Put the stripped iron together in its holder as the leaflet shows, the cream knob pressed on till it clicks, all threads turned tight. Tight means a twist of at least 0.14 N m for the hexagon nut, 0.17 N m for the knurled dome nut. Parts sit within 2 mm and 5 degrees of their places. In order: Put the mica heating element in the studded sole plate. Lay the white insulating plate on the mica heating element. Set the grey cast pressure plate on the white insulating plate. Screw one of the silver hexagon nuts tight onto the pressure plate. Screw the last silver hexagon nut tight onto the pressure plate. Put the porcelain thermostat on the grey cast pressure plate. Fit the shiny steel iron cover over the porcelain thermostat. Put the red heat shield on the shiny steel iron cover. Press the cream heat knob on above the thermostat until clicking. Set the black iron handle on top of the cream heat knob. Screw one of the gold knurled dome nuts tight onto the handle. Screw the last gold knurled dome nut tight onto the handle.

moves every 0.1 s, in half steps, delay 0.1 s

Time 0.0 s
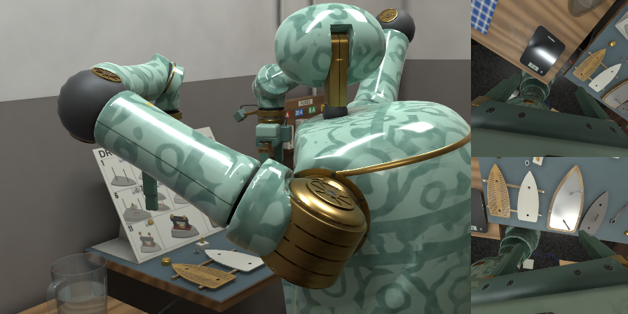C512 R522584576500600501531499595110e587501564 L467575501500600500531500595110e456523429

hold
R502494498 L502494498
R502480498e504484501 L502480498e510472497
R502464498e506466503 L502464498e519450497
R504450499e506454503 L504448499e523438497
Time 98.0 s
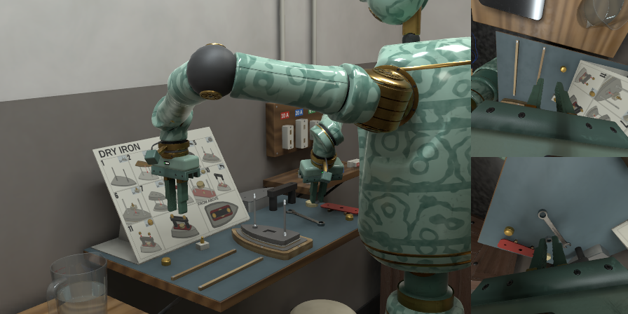C512 R554617636489592537404500470012e586550681 L466599559500600500424500565024e492517497

R454466420498400501500
R456466421498400501500e493522488
R458466420498400501500
R458466420498400501500
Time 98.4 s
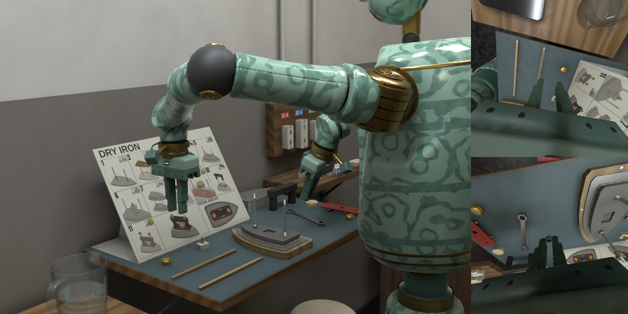C512 R544610620468592521448501415012e582553678 L466599559500600500424500565024e492517497

R459466417497400502500
R462466418497400502500
R465468423497406502500
R470470432498416501500
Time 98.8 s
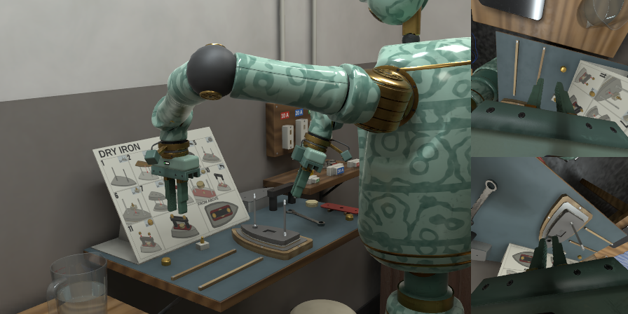C512 R536603603462592494517501401012e579555675 L466599559500600500424500565024e492517497

R478476446498434501500
R486484464498454501500
R492492482498476501500
hold
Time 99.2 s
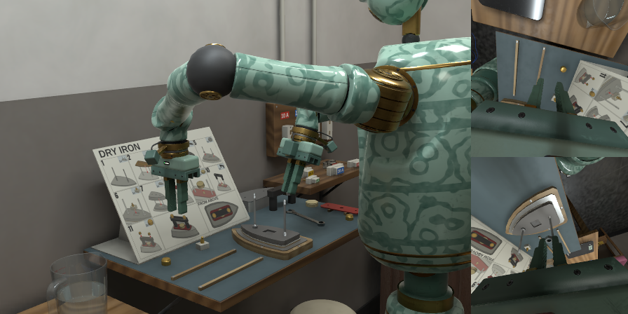C512 R531598591470592477562501421012e574555671 L465599559500600500424500565024e492517497

hold
hold
hold
R494500490
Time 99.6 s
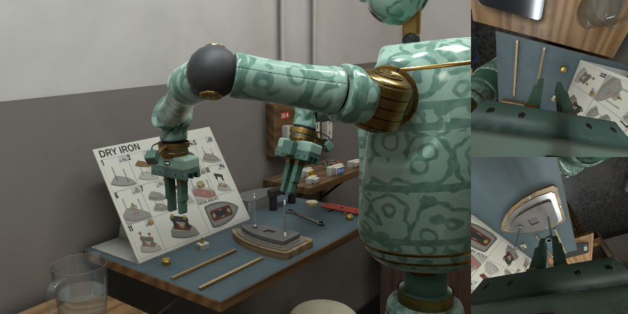C512 R530598590470592475564500423012e574555671 L466599559500600500424500565024e492517497

R486502480500502500500
R486506480e487512482
R490508487
R497512495498500501500
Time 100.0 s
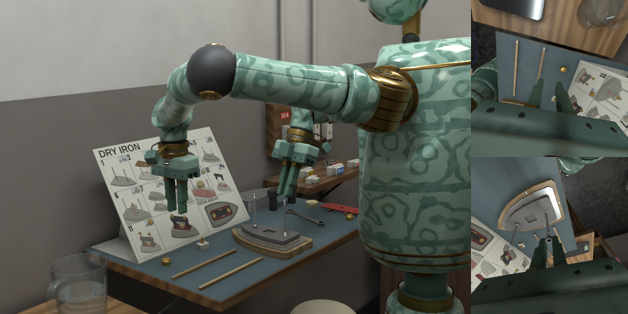C512 R528599587470592476564500423012e572556668 L465599559500600500424500565024e492517497

R499514498
R500520500
R500528500
R503542501
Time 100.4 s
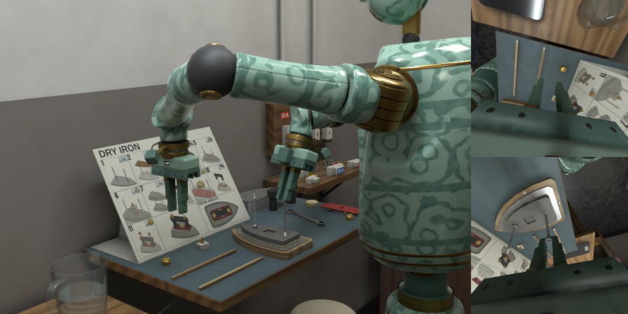C512 R528603587470592475564500423012e572559667 L466599559500600500424500565024e492517497

R503552501
R500556500
R500556500
R502546499
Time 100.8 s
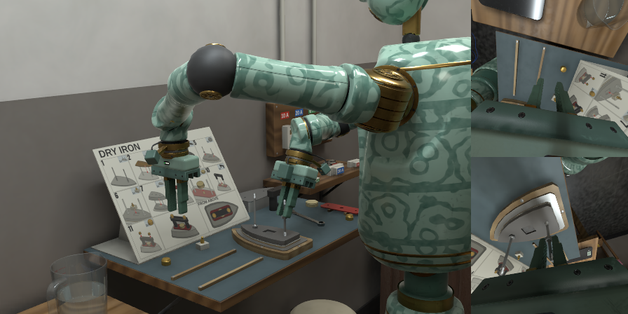C512 R528614587470592475564500423012e575565666 L466599559500600500424500565024e492517497

R502536499
R500520500
hold
hold
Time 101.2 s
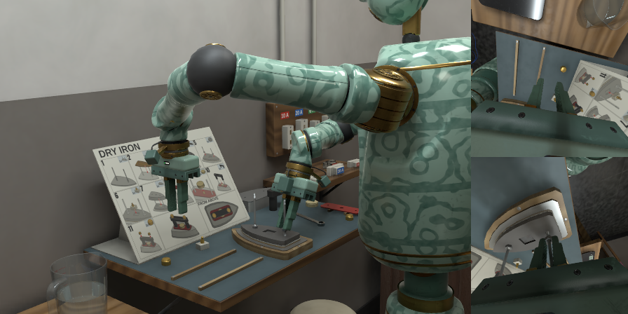C512 R528620587470592475564500423012e577570665 L466599559500600500424500565024e492517497

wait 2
R502500499
R502506499
R503510501
R501512502
R501514502
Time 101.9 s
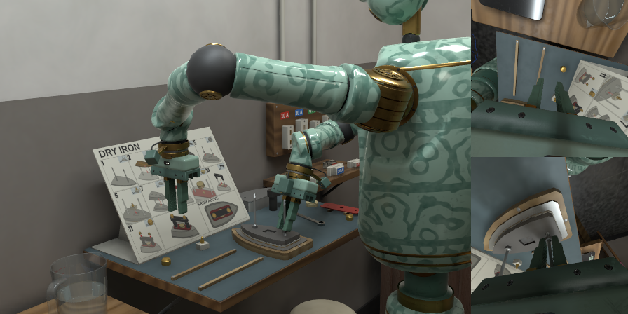C512 R528621587470592475564500423012e578571665 L466599559500600500424500565024e492517497

R500498500
R499490498
hold
hold
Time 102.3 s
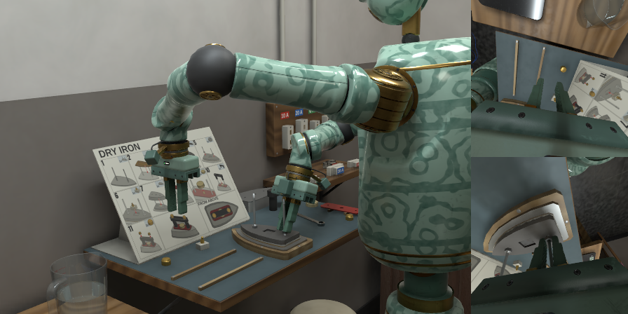C512 R528622587471592475564500423012e578571665 L465599559500600500424500565024e492517497

hold
hold
hold
R501502502
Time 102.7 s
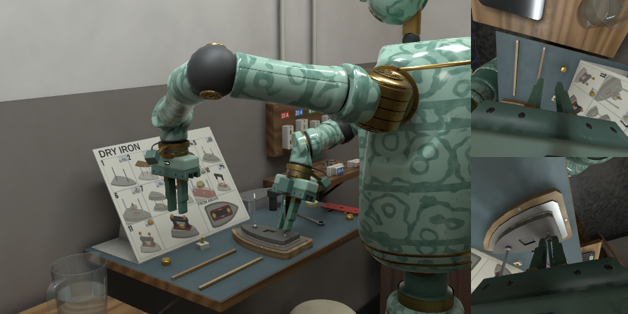C512 R528621587470592475564500423012e578571665 L466599559500600500424500565024e492517497

R501502502
hold
R499500498
hold
R501500497
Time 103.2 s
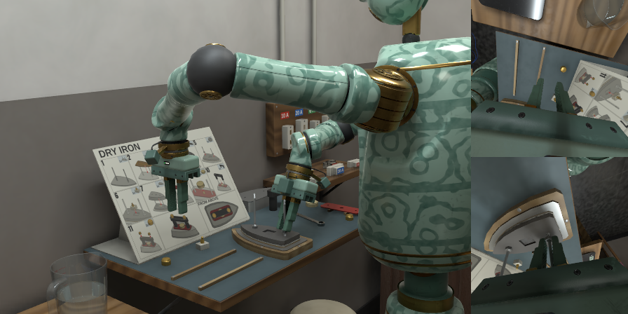C512 R528621587470592475564500423012e578571665 L466599559500600500424500565024e492517497

hold
hold
R502500499
R503500501
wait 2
R500498500
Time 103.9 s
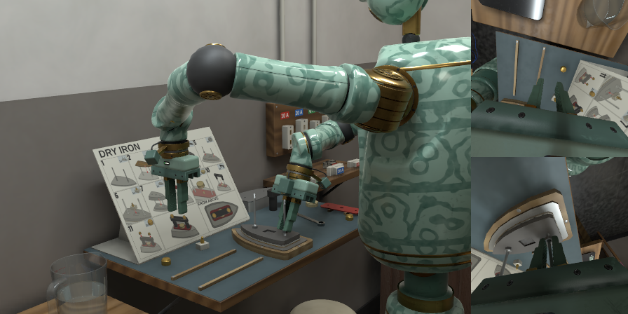C512 R528621587470592475564500423012e578571665 L466599559500600500424500565024e492517497

R499500498
R499502498
R500506500
R500508500
R500508500
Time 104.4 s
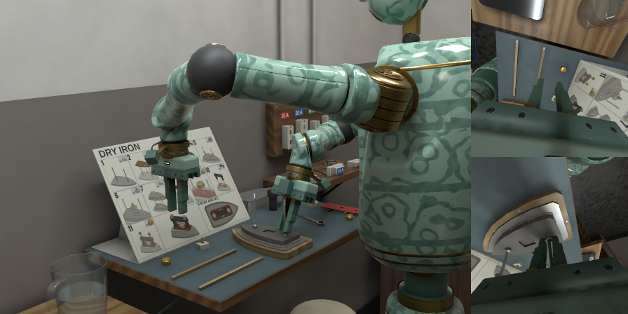C512 R528622587470592475564500423013e578571665 L466599559500600500424500565024e492517497

hold
hold
R500504500502538499500
R499504503501576497500
R499504503501602497500e482528453
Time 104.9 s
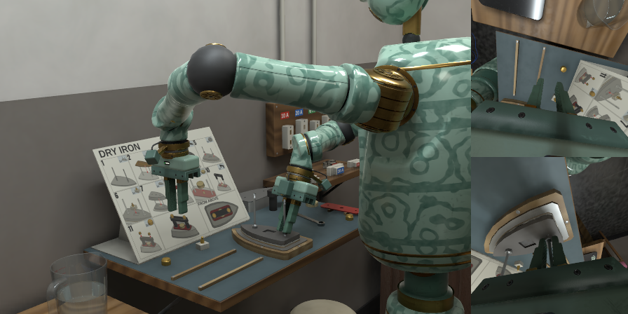C512 R528622587468592478557500418012e578572664 L466599559500600500424500565024e492517497

R500504504501614497500
R502504503499622498500
R501504502500624500500
R503504501500624500500
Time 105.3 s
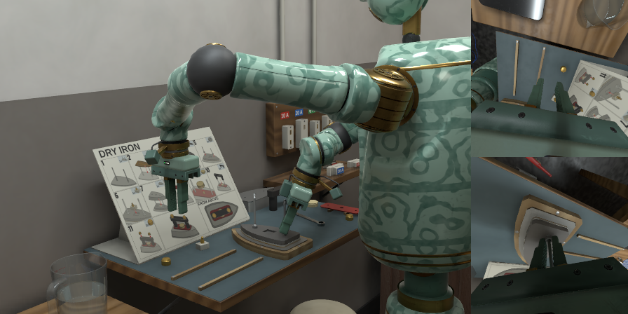C512 R528622588462592508481501402012e572576652 L466599559500600500424500565024e492517497

R504504500500622500500
R504504500500622500500
R504504500500624500500
R505504497500624500500e464450458
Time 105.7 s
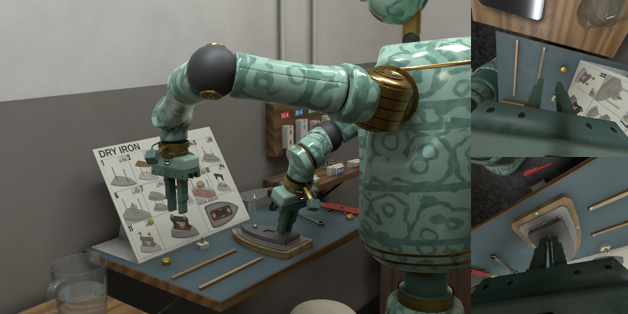C512 R528622589481592535412500452012e562570638 L466599559500600500424500565024e492517497

R505504497500624500500
R504504495500622500500
R504504495500622500500e489474493
R503502494500624500500
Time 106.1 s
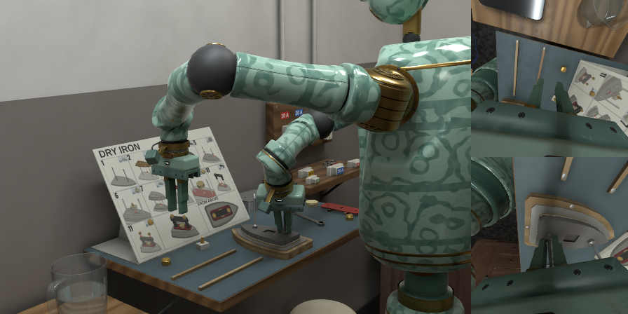C512 R529622589515592537407501537012e555560631 L466599559500600500424500565024e492517497

R500502493501624502500
R500502493501624502500e506496538
R498502492500624500500
R498502492500624500500
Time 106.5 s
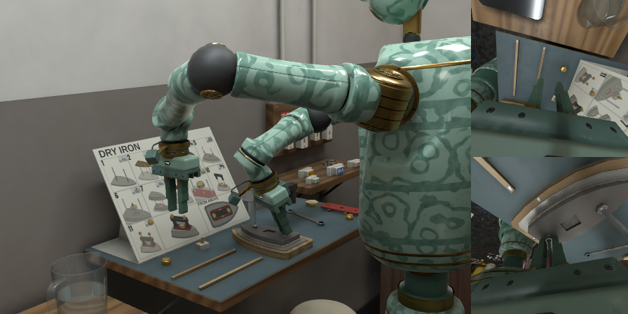C512 R530623588537592512469500595012e555556636 L466599559500600500424500565024e492517497

R496500493500624500500
R494500494502624499500
R493500495502620499500e542508575
R494500497502610499500
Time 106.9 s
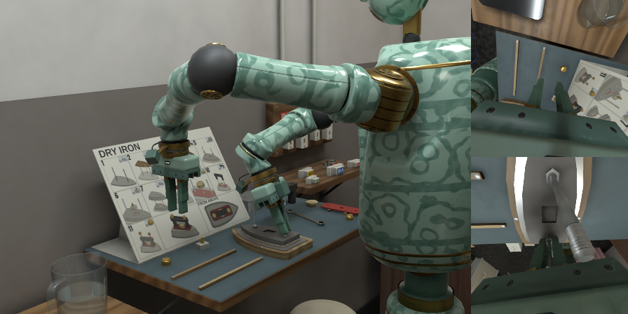C512 R530623587533592479554500584012e560556650 L466599559500600500424500565024e492517497

R494500497499594498500
R495500499499558498500
hold
hold
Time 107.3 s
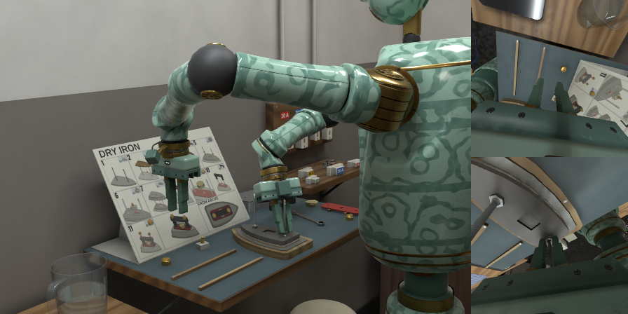C512 R529623587514592463593500536012e567557661 L466599559500600500424500565024e492517497

hold
R500500500500500500500
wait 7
R500500500500500500511
hold
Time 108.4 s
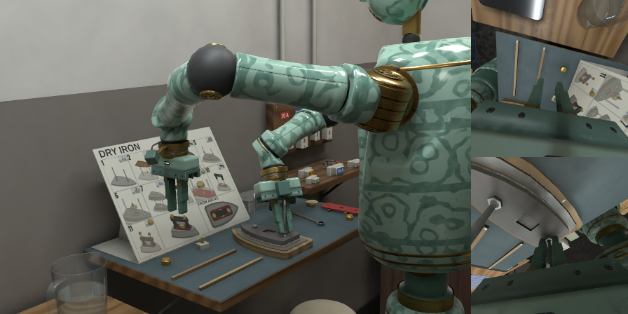C512 R529623587514592463594499534012e567557661 L466599559500600500424500565024e492517497

hold
R502498499501480502500
R500500500499446503500
R500500500499416503500
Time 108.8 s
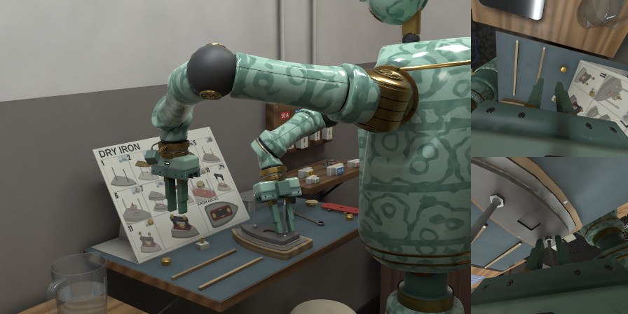C512 R529623587517592465590500544023e566557660 L466599559500600500424500565024e492517497

R503500501500396500500
R504498502500386500500
R504500502501384502500
R502500503499384503500
